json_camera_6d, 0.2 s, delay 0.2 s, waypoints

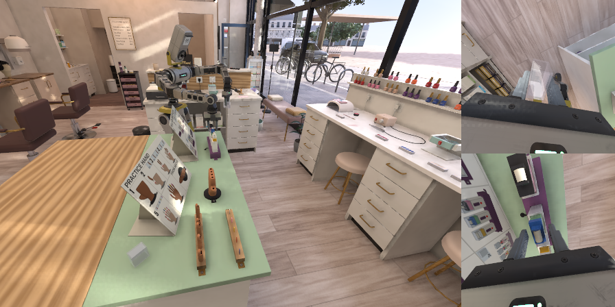R -125 -169 1344, -2 86 51, 98 -8 17, 42. L -34 -466 1805, -2 86 51, -48 44 -76, 33. Base. Camera 696, 2 -86 -51
{"right": {"position": [-0.125, -0.169, 1.344], "rotation": [-0.186, -0.501, 0.845, 0.982, -0.078, 0.170], "gripper": 0.042}, "left": {"position": [-0.034, -0.466, 1.805], "rotation": [0.875, 0.259, -0.408, -0.483, 0.437, -0.759], "gripper": 0.033}, "base": [0.000, 0.000, 0.000]}

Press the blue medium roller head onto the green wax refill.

{"right": {"position": [-0.142, -0.229, 1.299], "rotation": [-0.185, -0.501, 0.845, 0.983, -0.079, 0.169], "gripper": 0.058}, "left": {"position": [-0.034, -0.465, 1.805], "rotation": [0.875, 0.260, -0.408, -0.484, 0.435, -0.760], "gripper": 0.000}, "base": [0.000, 0.000, 0.000]}
